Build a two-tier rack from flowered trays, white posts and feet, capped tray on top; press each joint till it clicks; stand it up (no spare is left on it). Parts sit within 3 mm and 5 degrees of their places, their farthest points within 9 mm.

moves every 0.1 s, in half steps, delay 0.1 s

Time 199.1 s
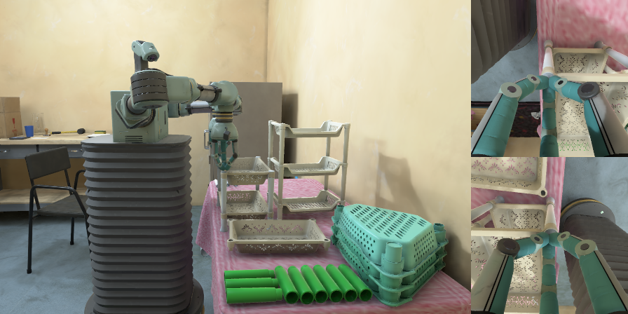C510 R494561525500600500408500539000t500491646i505503646m492503647e445497474 L486561593500600500580500560000t500507646i506496646m494496646e499512662

R497516501 L496526503502500501500
R499526502 L498530504t500494497i493503497m507503497
R500532500i496500499 L501534503m507503497
R502534501t500506497i493498497m509496495 Lt500493497i493503497
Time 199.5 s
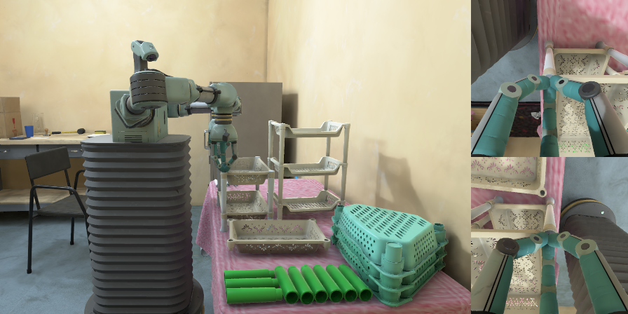C510 R493561525501600500408501539000t500491646i504502644m492503647e445498474 L486561594501600500580500560000t500508646i506496645m494497645e499513662

R500530500t500506498i494497498 L502532501
R498516499t500506498 L502520501i493504498m507503498
R499502497t500506498 L500504500
R499488497t500507498i494496499m510496496 L499492502t500493498m507504498
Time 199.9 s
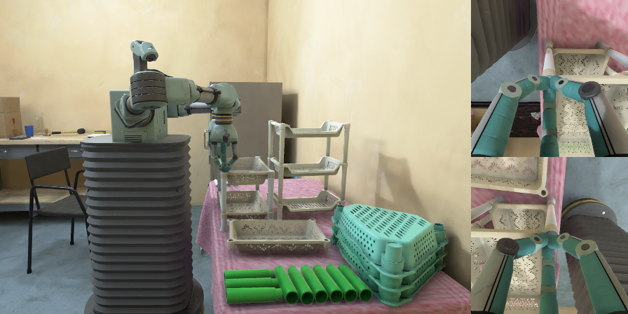C510 R494561525501600500408501539000t500492646i503502644m491502647e446498474 L486561594500600500580500560000t500508646i505497645m495497645e499512661

R498478499 L499482502
R496478500m511496495 L496482503t500492497i492505496m509505496
Rt500507497 Lt500491495i490506494m510506494
Rt500508496i491494495m512495494 Lt500490495i489506493m511506493
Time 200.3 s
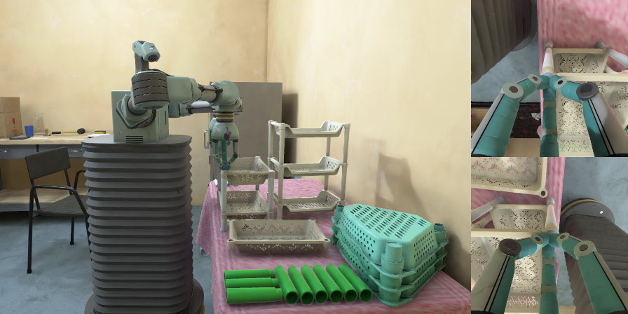C510 R494559524500600500408500539000t500492647i504503647m492503647e445497474 L486559593500600501580500560000t500507647i506497647m494497647e499511661

Rt500509496i490493494m513495493 Lt500489494i488507492m512507492
Rt500510495i489493493m514494492 Lt500489494i487508492m513508492
Ri488492492m514494492 Lt500488494i486508491m514508491
Rt500508496i491494494m512495493 Lt500494497i493504496m507504496
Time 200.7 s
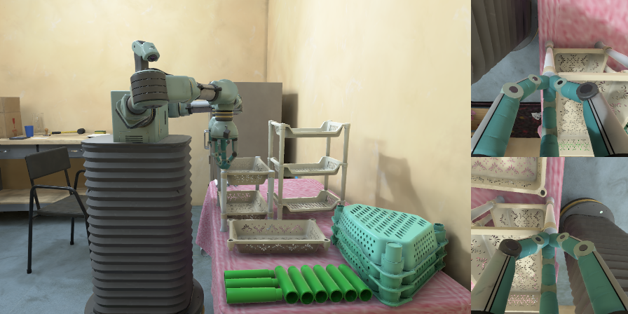C510 R494559524500600500408500539000t500492647i504503647m492502647e445497474 L486559594500600501580500560000t500507647i506497646m494497647e499510661

R497492501t500503498i496497498m506498497 L498492504t500497498i497502498m503502498
R496468498t500494500i505502500m497503499 L498468508t500506500i505497500m495497500
R498440490t500477501i522511502m481512501 L498440517t500523501i520489501m480489501
R497416474t500468500i532518500m471518499 L497416532t500534500i530483500m470483500
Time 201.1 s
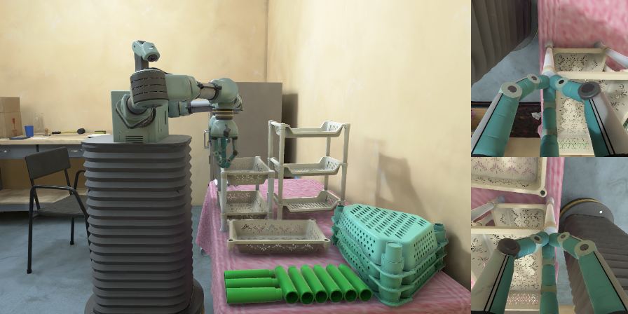C510 R494553523500600500408500539021t500479648i514508648m484508648e444496474 L487553595500600500580500560021t500520648i515491647m485491647e499507662

R498406459t500471499i529516499m473516499e470466496 L496406545t500530499i527485500m473485500
R498402450m483510499 L496404554t500517498i517490499m483490499
R498408450i508505499 L496408554t500505499
R497434465i503502500 L497434541t500501500i502498500
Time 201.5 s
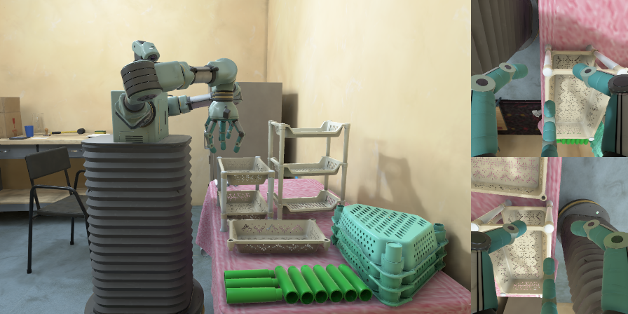C510 R494537515500600500408500539070t500457646i537521646m463521647e439490473 L486537603500600500580500560070t500543646i537479647m463479647e497496670

R498464481t500501500m500501500
R498488495t500501500
hold
hold
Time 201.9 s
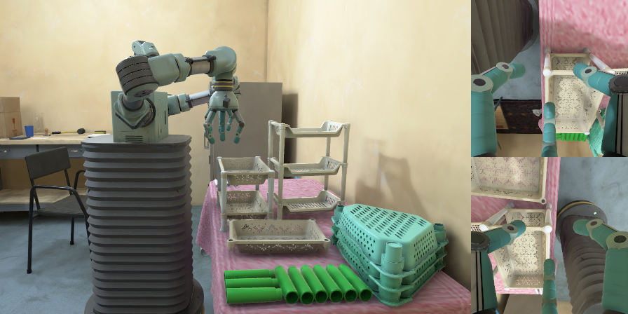C510 R494535513500600500408500539070t500457646i538522647m463521647e437489473 L486535605500600500580500560070t500543647i537478647m462479647e496493672

hold
hold
hold
hold
